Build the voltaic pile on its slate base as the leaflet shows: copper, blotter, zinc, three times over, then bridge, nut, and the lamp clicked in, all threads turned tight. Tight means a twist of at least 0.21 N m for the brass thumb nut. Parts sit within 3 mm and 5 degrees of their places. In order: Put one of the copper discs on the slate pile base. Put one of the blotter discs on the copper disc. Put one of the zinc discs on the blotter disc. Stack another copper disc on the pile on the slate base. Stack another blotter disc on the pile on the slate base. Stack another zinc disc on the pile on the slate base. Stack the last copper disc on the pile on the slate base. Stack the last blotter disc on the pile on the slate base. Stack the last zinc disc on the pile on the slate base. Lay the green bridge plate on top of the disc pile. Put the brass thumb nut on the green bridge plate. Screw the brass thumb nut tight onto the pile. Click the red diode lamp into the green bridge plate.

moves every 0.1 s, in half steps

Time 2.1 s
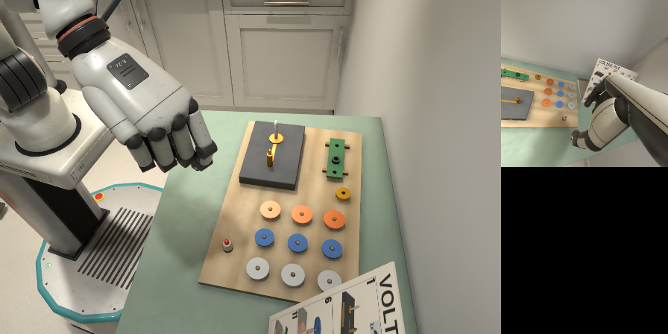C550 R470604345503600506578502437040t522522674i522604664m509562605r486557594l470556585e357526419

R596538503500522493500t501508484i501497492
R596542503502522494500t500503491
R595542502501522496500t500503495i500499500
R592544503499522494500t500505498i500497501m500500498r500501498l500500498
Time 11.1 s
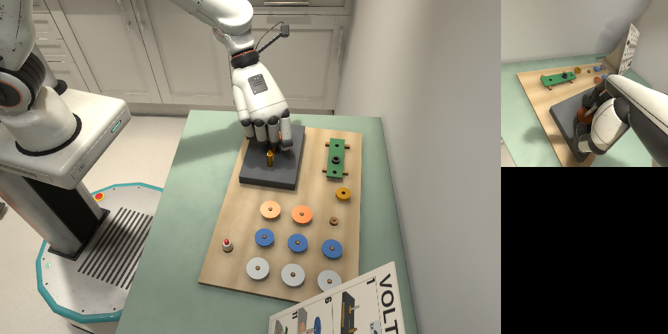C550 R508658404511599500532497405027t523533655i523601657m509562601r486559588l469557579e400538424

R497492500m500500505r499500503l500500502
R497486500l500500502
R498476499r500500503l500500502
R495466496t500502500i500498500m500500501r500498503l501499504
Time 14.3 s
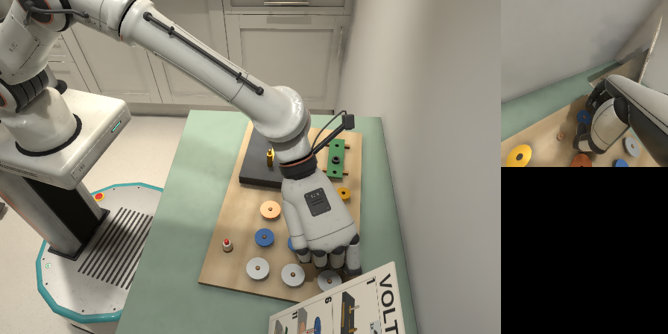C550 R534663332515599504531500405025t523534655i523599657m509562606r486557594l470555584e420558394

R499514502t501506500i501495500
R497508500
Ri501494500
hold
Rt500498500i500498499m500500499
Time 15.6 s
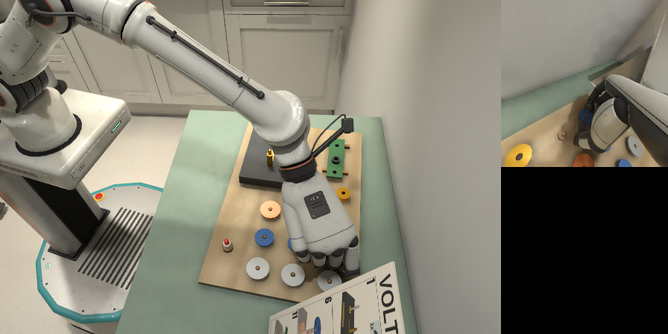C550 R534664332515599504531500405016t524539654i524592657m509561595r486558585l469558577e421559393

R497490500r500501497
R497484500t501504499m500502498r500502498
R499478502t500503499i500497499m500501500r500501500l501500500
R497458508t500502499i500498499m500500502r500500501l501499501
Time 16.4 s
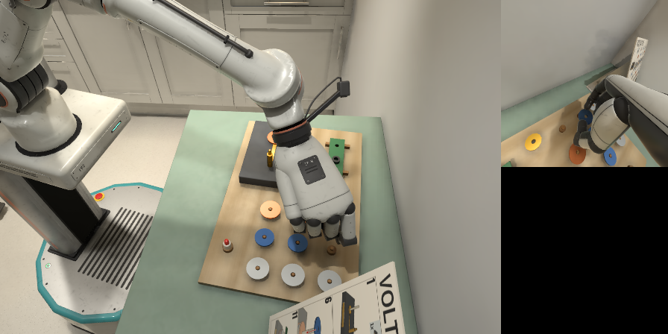C550 R531650339516599504531499405016t524539654i525591657m509562595r486559584l470557577e413549400

R465458599t500503499l500500501
R464472605t501504499i501497499
R464480605m500501499r499500499l500500499
R462486606503500502500i501496499m500501498r499501498l500501498
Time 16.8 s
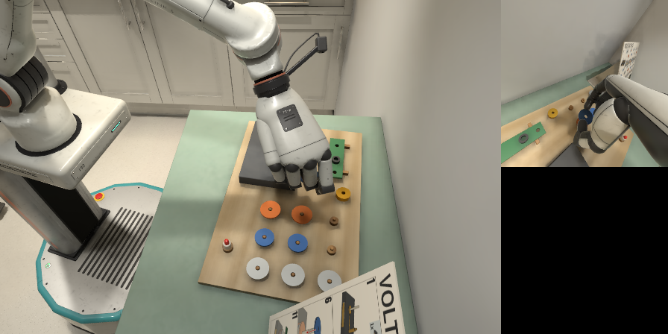C550 R523641363516599503531498405015t524540654i525591657m509562596r486559585l469557577e403540409

R461490608t500504499i500496499m500501497r500501497
R462496606l501501498
R464500605m500500498
R462502606
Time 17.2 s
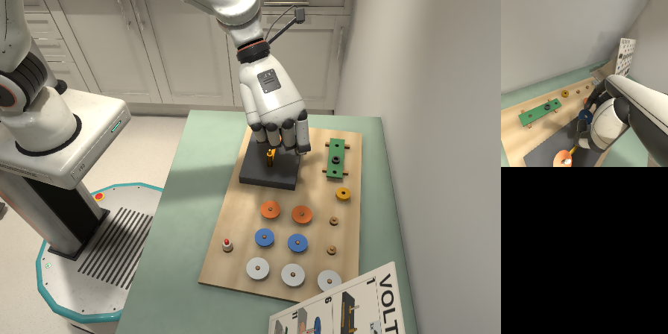C550 R515639386516599504531499405016t524540654i524591657m509563592r486560582l469558575e395535417

R464504597
R471506580
R480506555
R487504528
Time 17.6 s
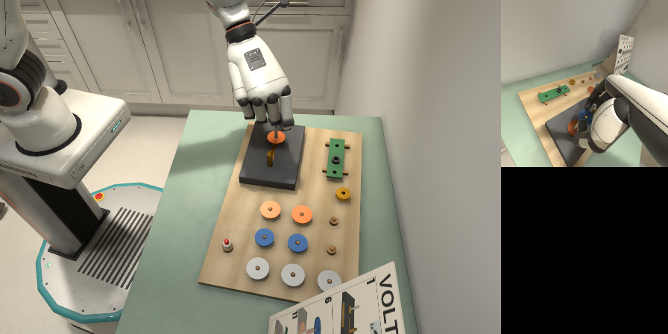C550 R510640402516599504531499405016t524540654i524591657m509563592r486560582l470558575e391533422

R494500508
hold
Rt501502500i501497499
Ri500498499m500500502r499500501l500499501
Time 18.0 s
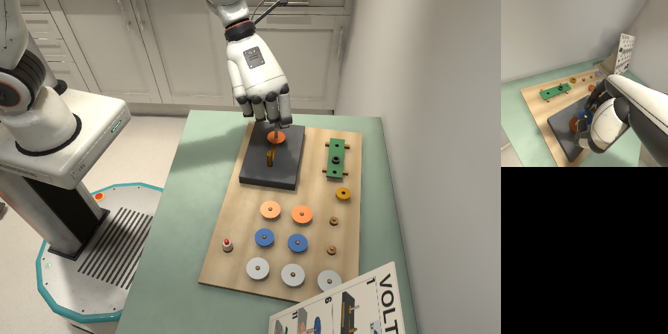C550 R509641404515599504531500405016t524540655i525591657m509563592r486560582l470558575e391533422

Rm500499503r499499502l500499502
Rt500503499m500499503r500499503
Rm500500502l501500502
hold
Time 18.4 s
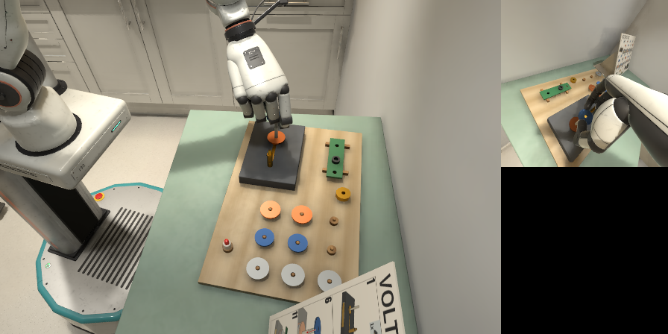C550 R509641404515599505531500405015t524540655i524591657m509562595r486559585l469557577e391533422

hold
R498506499
R501512498
R501514498
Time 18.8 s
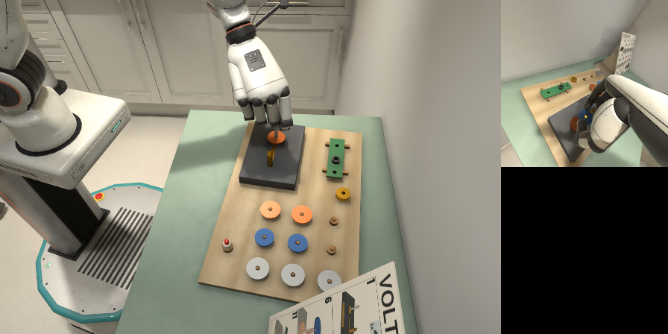C550 R509642404515599505531500405015t524540655i524591657m509563596r486559586l470558577e392533422

R500512500
R497514500
R496516499
R497524498
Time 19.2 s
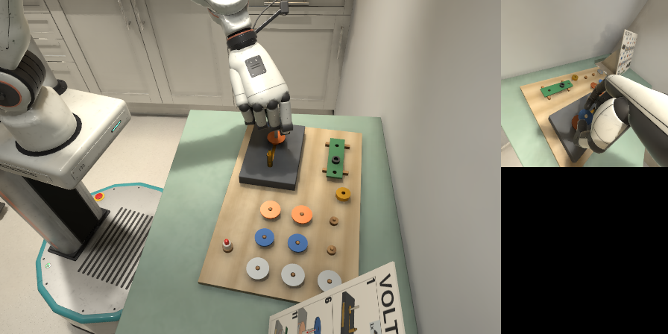C550 R509646404514599505531500405015t524540655i524591657m509563596r486559586l470558577e393534422

R498532499
R498538499
R498538499t500502499m500500501
R498528499t500501500i500499500
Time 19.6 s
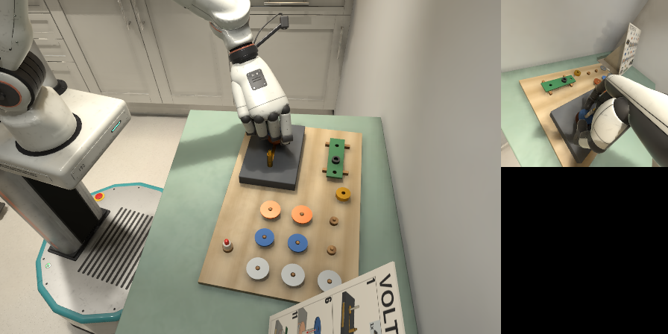C550 R509655404514599505531500405015t524540655i524591657m509563596r486559586l470558577e397536423

R496518499t500499500i500501500m500500499
Rt500498500i500502500m500500499
R498500499t500497500i500502500
Rt500497500i500503500
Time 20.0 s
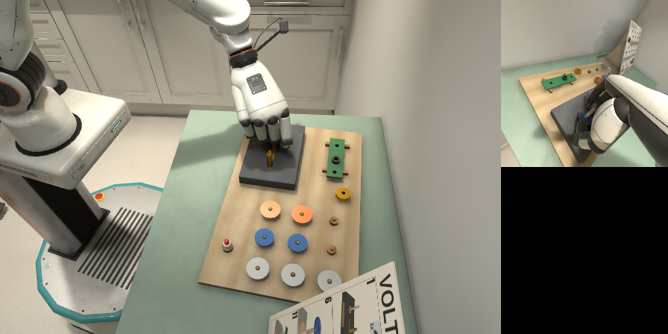C550 R509656404515599505531500405019t524538655i524593657m509563595r486559586l470558577e398536423

Rt499495500i499506500m500500502r500499502l500499501
Rt499497500m500499506r500500503l500498503
Rm500499507r500501504l500499505
Rm500500506r500500503l501499505
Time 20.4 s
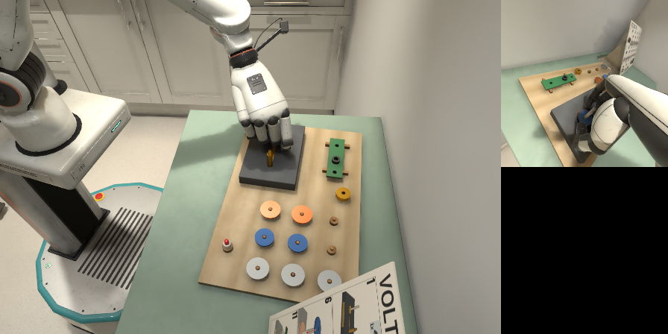C550 R509656404515599505531500405025t523534655i523598657m509562602r486559589l469556582e398537423

Rm500500504r500500503l501500502
R497492500i500500499r500499502l501500502
R497484500r500499502
R498476499m500500501r500499502
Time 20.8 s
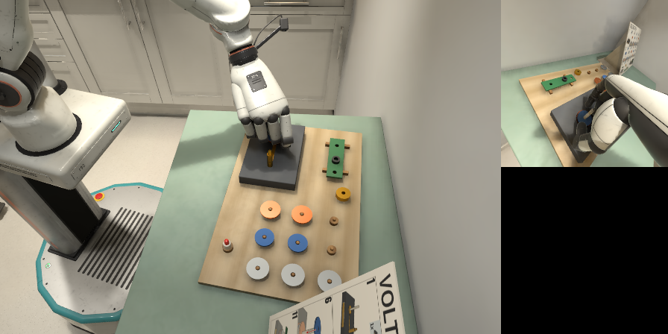C550 R509654404515599505531500405025t523534655i524598656m509562605r486558592l470556584e397536423

R498468496t500498500i500502500r500499502
R499452484500506500500
R502440470500512500500
R508440441500518500500
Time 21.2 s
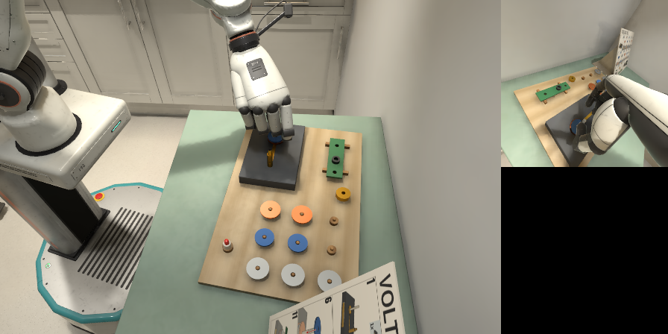C550 R510645401515599504527500404027t523532655i524600656m509562605r486557594l470556584e395535422

R515448415500524500500
R520462401500526500500
R521472396500526500500
R519482395500526500500
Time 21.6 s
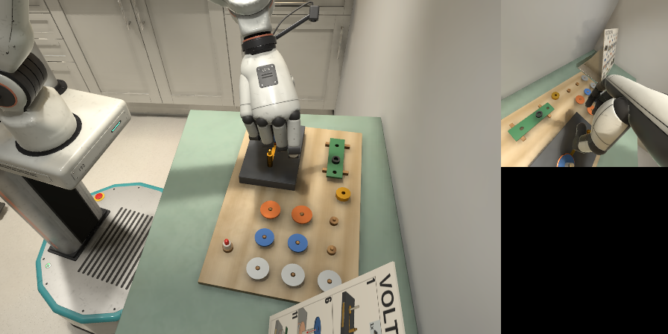C550 R515636378515599501506501400027t523532655i524600656m509562605r486557594l470556584e399537417

R520486391498526499500
R519494395498526499500
R519498395498526499500
R520506394498526499500
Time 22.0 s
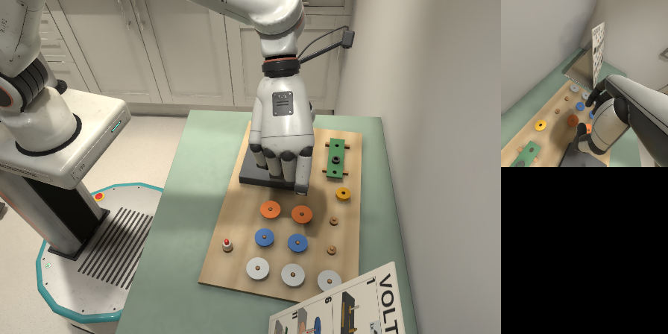C550 R520635355515599499486501401027t523532655i524600656m509562605r486557594l470556584e410544409

R520512394497526500500
R521518396496526499500
R520524401497526498500
R518532404498526499500
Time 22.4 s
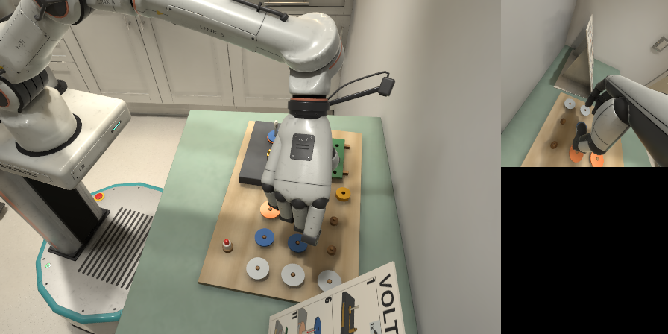C550 R525640333514599495467500406027t523532655i524600656m509562605r486557594l470556584e422558399

R518542407498524499500
R517558419497520498500
R513568431497514498500
R509564457498508499500
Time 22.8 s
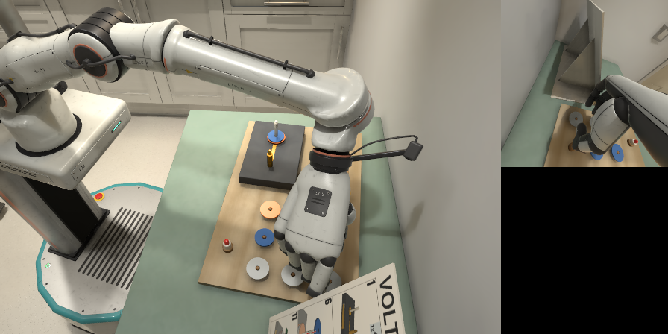C550 R529653316513599493454500411027t523532655i524600656m509562605r486557594l470556584e433581390

R504548481
R502526497
R500506500
hold
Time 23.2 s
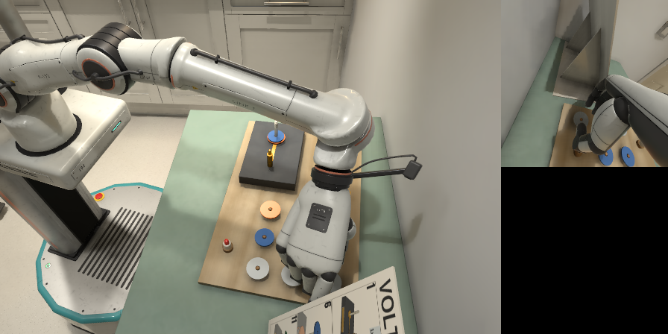C550 R529659314513599493454500411027t523532655i524600656m509562605r486557594l470556584e435586388

hold
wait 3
R499498502
hold
hold
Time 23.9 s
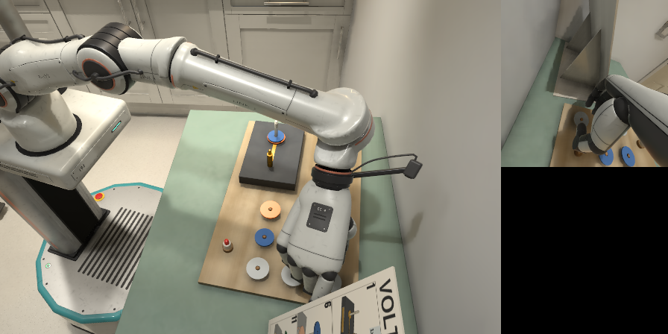C550 R530659315513599493454500411027t523532655i524600656m509562605r486557594l470556584e435586388

hold
R500510503
R504522505
R504526505
R499520502t501506500i500497500
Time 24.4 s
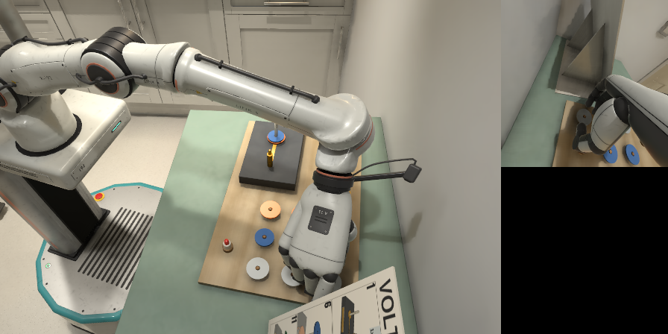C550 R531663315513599493454500411027t523532655i524600656m509562605r486557594l470556584e436589388

R497510500t501507500i500495500
R497504500
Rt500500499i500499500
Rt500500499i500498499m500500498r500500498l500500498
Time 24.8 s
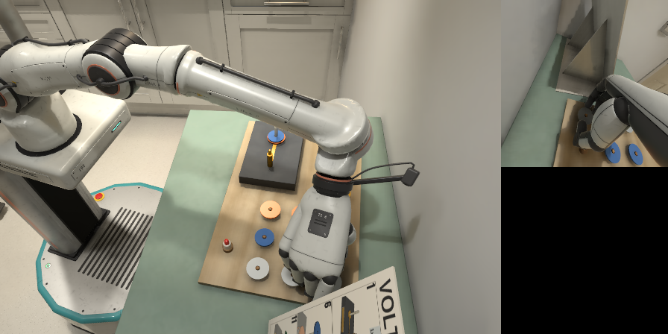C550 R531664315513599493454500411020t524538655i524597656m509562605r486557594l470556584e436589388

Rt500501499m500499495r500500496l500500496
Rt500503500i500497499r500500496l501500496
Rm500500495r500500496l501501496
Rm500500495r500500496l501501496
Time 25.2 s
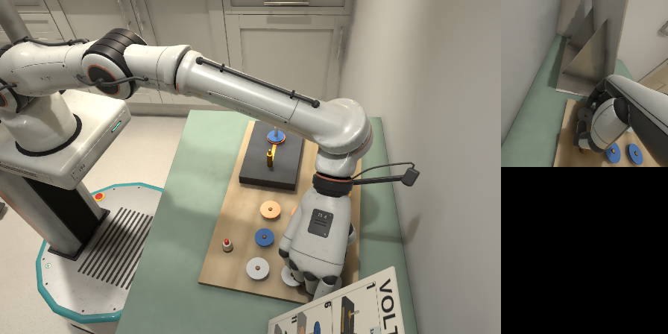C550 R531664315513599493454500411019t524538654i524596656m509561600r486557589l470556580e436589388

Rt500503499i500497499r499500496
Rm500500496r499501496l500501497
Rm500501496l500501497
Rr500501497
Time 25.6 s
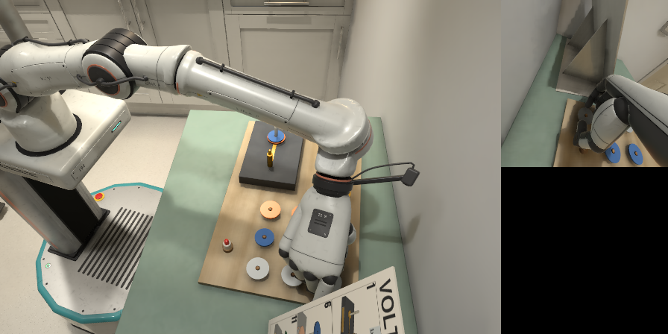C550 R531664315513599493454500411019t524539654i524596656m509561594r486557584l470558576e436589388

Rm500502498r500502498l500501498
hold
hold
R497500500m500500499r499502499
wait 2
R496496499
R496490499
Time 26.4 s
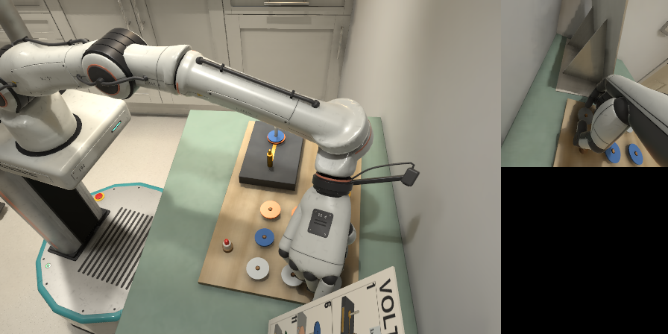C550 R530664315513599493454500411020t524539654i524596656m509563591r485560581l469559574e436589388

R497482500
R498476503
R497462508
R493448517500502500500
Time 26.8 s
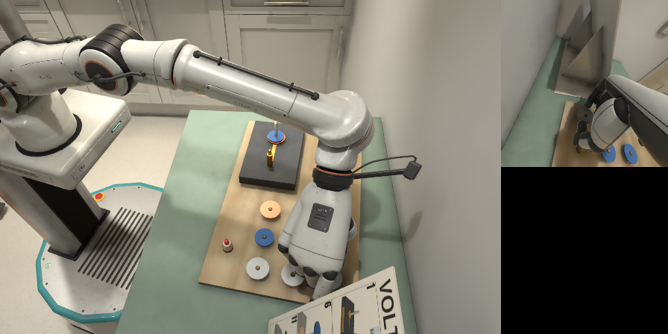C550 R530659316514599493454500411020t524539654i524596656m509563591r485560581l469559574e435587389

R488438541500506500500
R482436566500508500500
R476446584500510500500
R475458593500510500500
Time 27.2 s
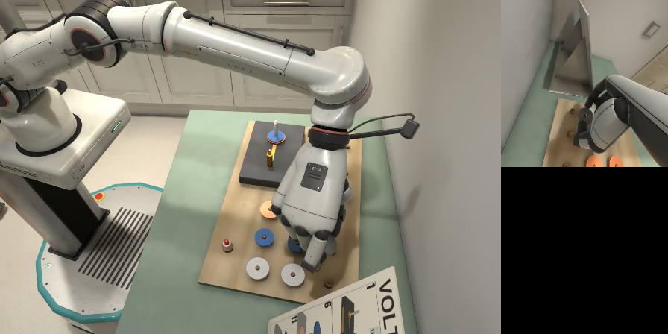C550 R527647328514599492449500414020t524539654i524596656m509563591r485560581l469559574e432574395

R474470597502508501500
R474476597502508501500
R473482599502510501500
R473486602500510503500
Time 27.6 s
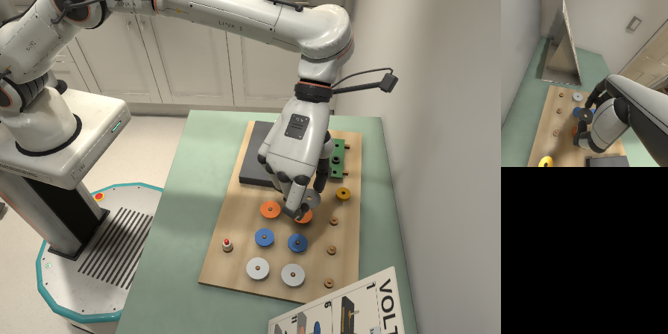C550 R522641349514598490444500417020t524539654i524596656m509563591r485560581l469559574e426562405

R474490600502508504500
R474494600503508502500
R473496599502510501500
R473496599502510501500
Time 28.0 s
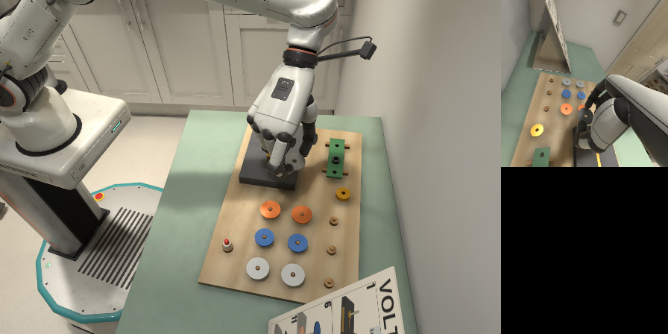C550 R516640371513599489438500421020t524539654i524596656m509563591r485560581l469559574e423556414

R473500602503508502500
R475502598503508502500
R475504598502508501500
R476504591502506501500
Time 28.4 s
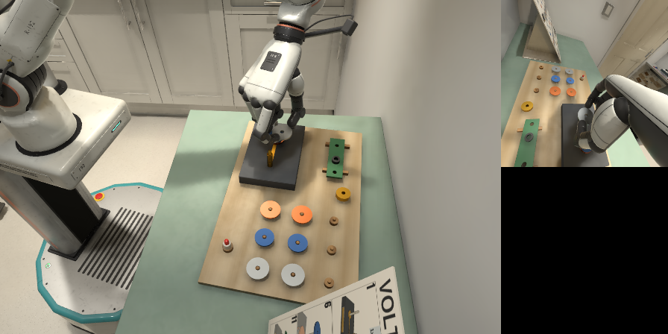C550 R511640392513599488434500425020t524539654i524596656m509563591r485560581l469559574e420553422

R480504572
R486504547
R492502524
Rt500502499i500498500m500500501r500500501l501500501
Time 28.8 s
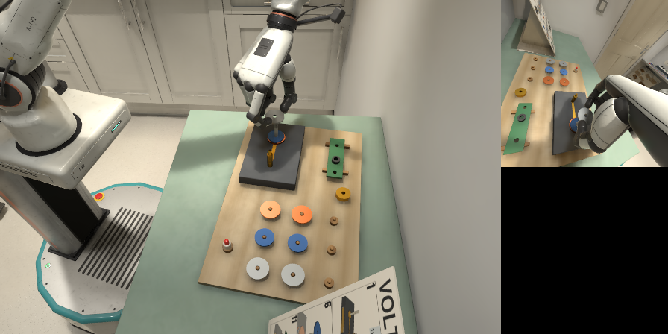C550 R508641404512599488433499426020t524539654i524596656m509563591r485560581l469559574e419552426

Rm500500503r500499502l501499502
Rm500499504r500499503l501499503
hold
Rm500500502r500499502
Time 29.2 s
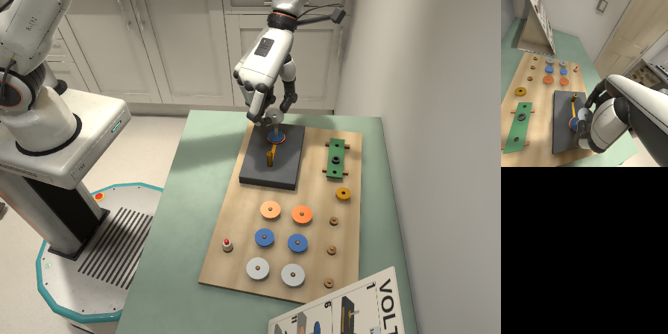C550 R508641404511599489433500426019t524539654i524596656m509562595r486559585l470558577e419552426

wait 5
R497498498
hold
R497496498
hold
hold
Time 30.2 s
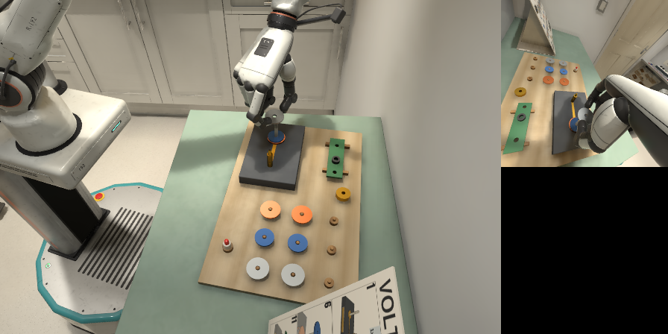C550 R508640403511599489433500426019t524539654i524596657m509563596r486559585l470558577e419552426

R500506500496500499500
R503512502491500496500
R502514501492500497500
R498512499
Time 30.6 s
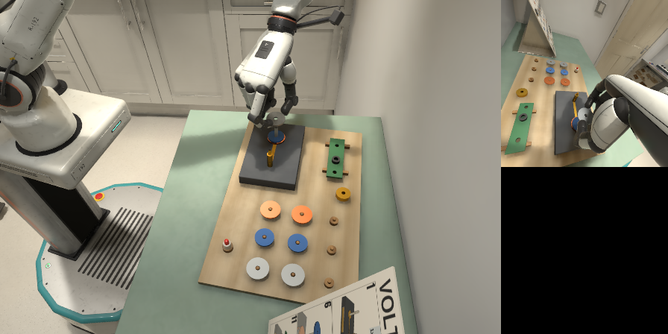C550 R509643404513598485433497426019t524539654i524596657m509563596r486559585l470558577e420553427

R498512499
R498514499
R497522500
R498532499
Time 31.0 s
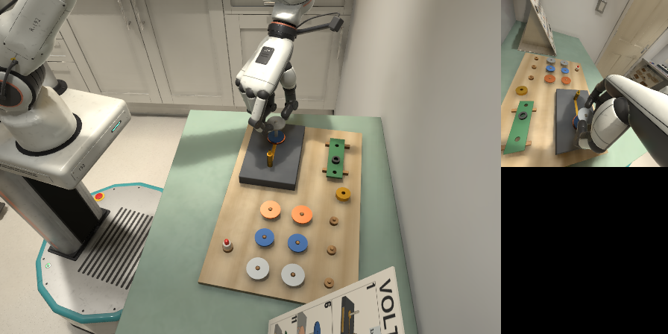C550 R509647403513598485433497426019t524539654i524596657m509563596r486559585l470558577e421554428

R498538499
R497538498t500501500l500499501
R496526499i500499500l500500501
R497514500t500499500i500501500l500501500
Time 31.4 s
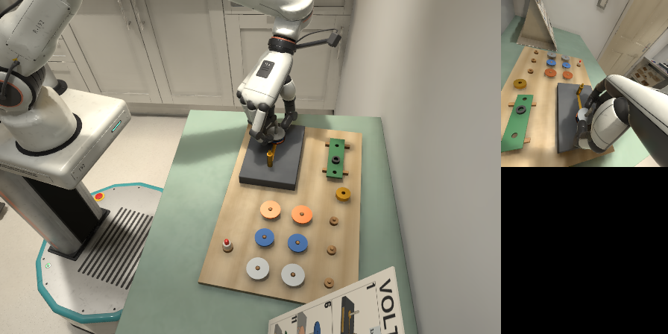C550 R509655403513598484433497426019t524539654i524596657m509563596r486558586l469557578e423556428

R497504500t500498500i500502500l500501499
Rt500497500i500503500
Rt499495500i499504500m500499504r500500503l501498503
Rm500499506r500498504l501498504
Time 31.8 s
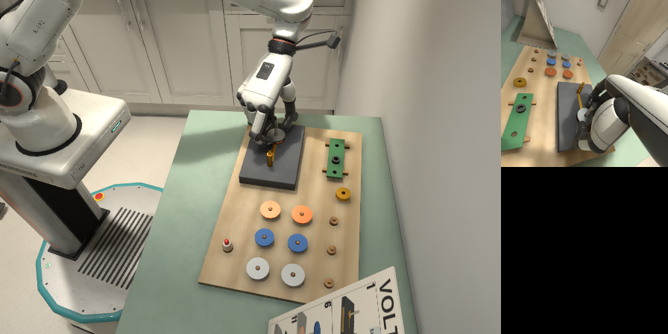C550 R509656404513598484433497426024t524536654i524599657m509562597r486558586l469557578e423557428

Rm500500507r500498505l501499505
Rm500500505r500500503l501499503
Rr500500503l500500503
R498494499r500500503l500500502
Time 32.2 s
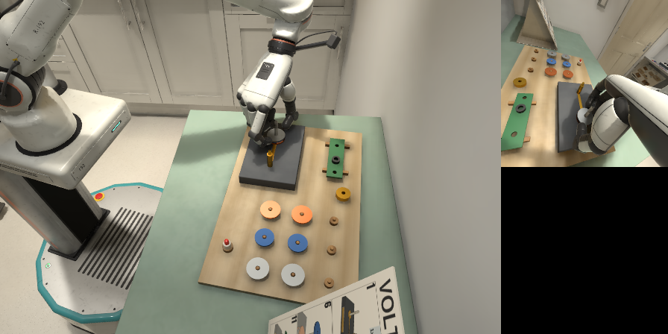C550 R509656404513598485433497426027t523533654i523601657m509562605r486557592l470556583e423557428

R498486499m500500501r500500502
R497476498
R498466496
R500458483
